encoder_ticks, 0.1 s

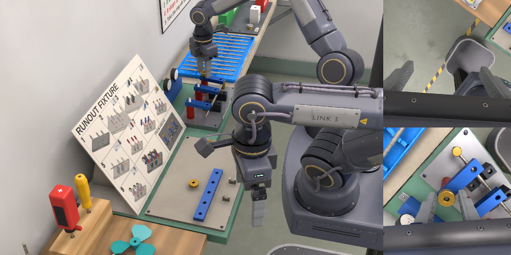R joints 19 38 2 81 -25 57 126, 517 -379 902, 0 0 -100, -76 65 0, 37. L joints -23 -31 -33 110 -36 93 16, 210 414 1110, 0 0 -100, 42 -91 0, 110. Torso joints 516. Base. Camera 102 1078 1775, 25 -76 -59, -96 -28 -4
2265,2479,2072,2973,1768,2700,3481,37,1782,1697,1675,3303,1636,3109,2232,110,516,0,0,2048

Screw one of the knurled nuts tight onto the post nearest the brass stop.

2275,2479,2086,2972,1757,2703,3416,37,1782,1697,1675,3303,1636,3109,2232,110,516,0,0,2048
